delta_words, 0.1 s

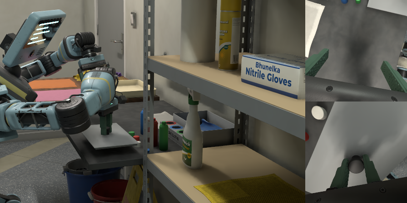R -171 511 1749, 0 100 0, -42 0 -91, 29. L -238 394 2093, 31 90 -32, -90 16 -42, 110. Base. Camera 576, 0 22 98, 100 -1 0

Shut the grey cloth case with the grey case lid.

R right 3 up 18 away 7 tipaway 0 close 29 L right 0 B500500500
